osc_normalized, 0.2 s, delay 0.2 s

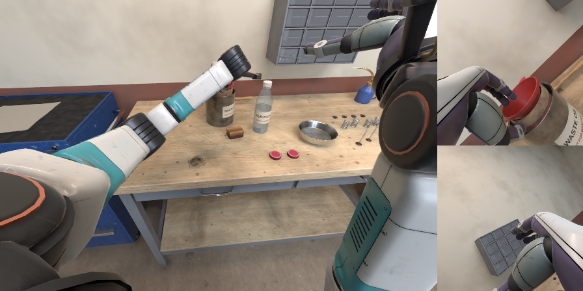R 477 109 425, 53 84 -11, 79 -44 43, 93, tips 15 -10 122, 21 103 119, 4 105 123, -13 105 119, -28 102 98. L 657 486 204, 23 43 -87, -64 -61 -47, 39, tips 15 -21 122, 24 -75 123, 6 -74 123, -8 -30 75, -18 -31 66. Camera 109 55 454, 60 49 -63, 64 -77 0

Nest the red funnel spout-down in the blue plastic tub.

[0.000, 0.000, 0.000, 0.000, 0.000, 0.000, -1.00, 0.000, 0.000, 0.000, 0.000, 0.000, 0.000, 0.000, 0.000, 0.000, 0.000, 0.000, 0.000, 0.000, 0.000, 0.000, -0.080, -0.064, 0.110, 0.000, 0.000, 0.000, -0.50, 0.001, 0.025, 0.000, 0.000, -0.030, 0.000, 0.002, -0.028, 0.001, 0.000, 0.000, 0.000, -0.001, -0.003, 0.008]
